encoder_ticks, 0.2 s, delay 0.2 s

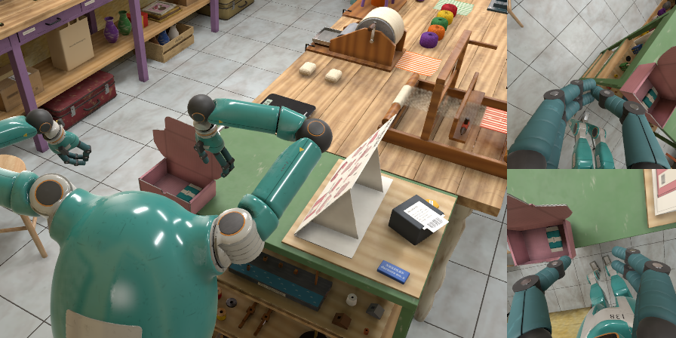R joints 118 54 -66 121 -78 100 28, 384 -74 1088, 23 -7 -97, -40 -92 -3, 60, tips 0 -39 145, 12 37 147, -12 38 147. L joints 137 123 -121 132 -90 60 -29, 402 382 1000, 45 -15 -88, 36 -87 33, 0, tips 0 7 145, 12 -2 146, -12 -2 146. Torso joints 451. Base. Camera -755 -456 2057, 75 18 -63, 25 -97 2
3392,2659,1300,3424,1160,3180,2369,60,0,-39,145,12,37,147,-12,38,147,3608,3452,674,3548,1025,2726,1717,0,0,7,145,12,-2,146,-12,-2,146,451,0,0,2048

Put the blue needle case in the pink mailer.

3391,2851,1338,3493,1180,3207,2404,60,0,-39,145,12,38,147,-12,38,147,3605,3447,669,3546,1022,2721,1719,0,0,6,144,12,-1,146,-12,-2,146,453,0,0,2048
